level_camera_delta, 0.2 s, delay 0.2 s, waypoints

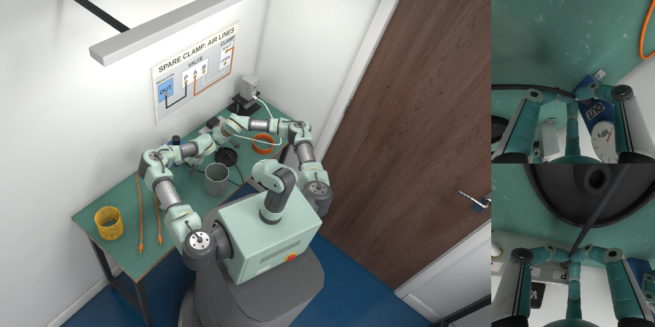R 19 1346 1181, -40 88 26, -77 -17 -62, 4, tips 0 -16 133, 8 -1 132, -3 4 129. L -89 1351 1043, -34 91 26, -84 -17 -52, 3, tips 0 12 131, 2 -5 133, -9 -7 132. Base. Camera 2188, 11 78 62, 99 -14 0

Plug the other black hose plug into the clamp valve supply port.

R496499503501498502496t500509495i486495492m501497498 L493499506501500501497t500493496i490509492m508506494 B500500501
